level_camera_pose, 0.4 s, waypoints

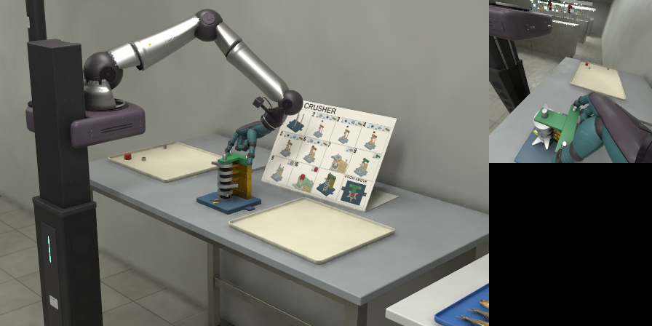R -20 672 2212, -35 88 -31, -67 0 74, 65, tips 17 -8 124, 16 99 125, 6 45 63, -10 43 56, -22 41 51. Base. Camera 813, 0 30 95, 100 0 0
R495668803465588469433500574065t500500500i500500500m500500500r500500500l500500500 B500500500

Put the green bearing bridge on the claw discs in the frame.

R495664803465588469433500574072t500494499i500508498m500499505r500498504l500499502
